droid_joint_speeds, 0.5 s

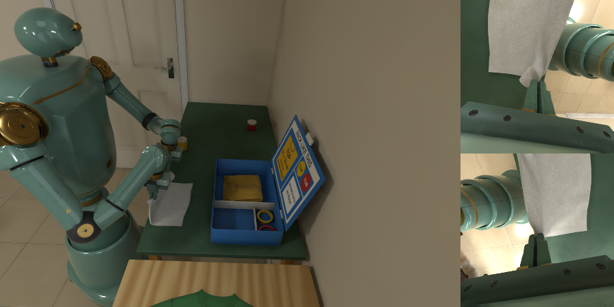R joints 34 19 -46 114 153 165 78, 342 -97 880, -17 5 -98, 99 -1 -17, 3. L joints 38 14 -50 107 151 165 78, 355 70 878, -17 -1 -99, -99 1 17, 4. Torso joints 357. Base. Camera 615 -762 1597, 2 80 -59, 100 2 5

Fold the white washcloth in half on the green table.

[0.09, -0.06, 0.04, -0.24, 0.08, -0.01, -0.10, 1.00, 0.49, -0.08, -0.54, -0.43, 0.31, -0.01, 0.22, 0.97, 0.000, 0.000, 0.000, 0.000]
